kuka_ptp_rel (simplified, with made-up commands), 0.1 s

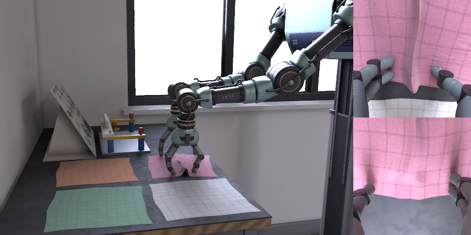R joints 32 -13 54 -6 -85 12, 578 -93 20, 2 10 -99, 100 -9 1, 115, tips 0 -67 145, 12 65 147, -12 65 147. L joints 39 -12 43 -6 -80 6, 602 100 18, 2 -7 -100, -100 4 -3, 56, tips 0 37 146, 12 -35 146, -12 -36 147. Torso joints 801. Base. Camera 874 1247 426, -21 -96 -19, -98 21 1

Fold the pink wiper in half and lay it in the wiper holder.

L: GRIP(56.6)
